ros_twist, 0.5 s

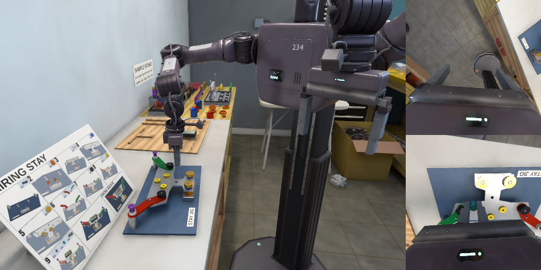R 423 -243 974, 0 -1 -100, 64 77 -1, 16. L 461 303 1248, 0 0 -100, 0 -100 0, 110. Base. Camera 935 471 1441, -62 -69 -39, -74 67 -2

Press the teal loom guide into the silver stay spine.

right_twist: {linear: {x: 0.074, y: 0.074, z: -0.023}, angular: {x: 0.01, y: 0.00, z: -0.02}}
right_gripper: {position: 0.000}
left_twist: {linear: {x: 0.000, y: 0.002, z: 0.000}, angular: {x: 0.00, y: 0.00, z: 0.00}}
left_gripper: {position: 0.110}
cmd_vel: {linear: {x: 0.000, y: 0.000}, angular: {z: 0.000}}
